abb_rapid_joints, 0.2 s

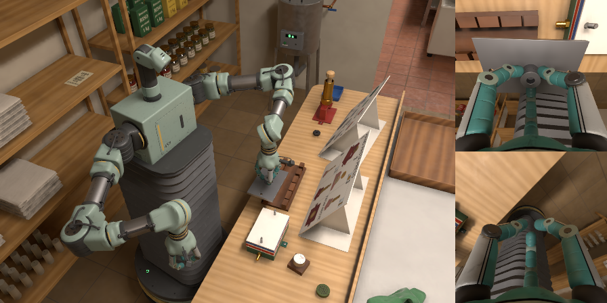R joints 81 64 -72 113 -134 125 -23, 433 -352 181, 0 0 -100, -89 -45 0, 14, tips 0 -15 147, 13 8 147, -13 8 146. L joints 102 34 -107 113 -112 92 0, 450 140 148, 0 1 -100, 64 -77 0, 26, tips 0 20 147, 19 -11 146, -19 -11 147. Torso joints 383. Base. Camera 1000 -807 1278, -46 58 -67, 81 58 -5
T_ROB_R: MoveAbsJ [80.9,64.3,-72.1,112.6,-133.9,125.0,-22.7], vmax, fine, tool0;
T_ROB_R: g_MoveTo 13.7;
T_ROB_R: Set_thumb [0.0,-14.9,146.6];
T_ROB_R: Set_index [12.5,7.5,146.5];
T_ROB_R: Set_middle [-13.0,7.5,146.1];
T_ROB_L: MoveAbsJ [102.3,33.6,-107.5,112.6,-112.1,91.5,-0.4], vmax, fine, tool0;
T_ROB_L: g_MoveTo 26.3;
T_ROB_L: Set_thumb [0.0,20.0,146.7];
T_ROB_L: Set_index [18.6,-10.6,146.3];
T_ROB_L: Set_middle [-19.1,-11.1,146.6];
Set_torso [382.7];
Set_base [0.0,0.0,0.0];

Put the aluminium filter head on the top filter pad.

T_ROB_R: MoveAbsJ [80.9,64.4,-72.1,112.6,-133.9,124.9,-22.7], vmax, fine, tool0;
T_ROB_R: g_MoveTo 13.9;
T_ROB_R: Set_thumb [0.0,-14.4,146.6];
T_ROB_R: Set_index [12.7,7.7,146.6];
T_ROB_R: Set_middle [-12.7,7.6,146.1];
T_ROB_L: MoveAbsJ [101.9,20.8,-104.0,103.9,-109.9,93.3,2.9], vmax, fine, tool0;
T_ROB_L: g_MoveTo 11.3;
T_ROB_L: Set_thumb [0.0,7.2,141.0];
T_ROB_L: Set_index [2.6,-3.5,139.3];
T_ROB_L: Set_middle [-2.6,-1.2,138.1];
Set_base [0.0,0.2,0.0];
